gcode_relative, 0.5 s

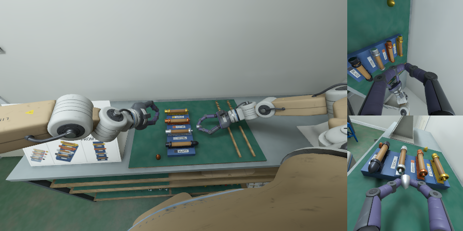R 377 -331 881, 38 78 -50, 92 -34 18, 15, tips 0 -15 145, 0 16 146. L 442 -129 1025, 49 -65 -59, 63 -21 75, 0, tips 0 6 146, 0 -7 147. Base. Head -26 49. Camera 89 -37 1411, 59 -29 -75, -44 -90 0

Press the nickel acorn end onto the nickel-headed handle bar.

T1 G91 G1 X-6.5 Y17.4 Z-10.9 A3.5 B3.9 C-1.6 S0.5
T2 G91 G1 X-1.0 Y-8.3 Z-119.8 A-0.2 B-2.5 C-3.4 S0.0
T2 M100 (thumb) 0.0 0.9 -0.2
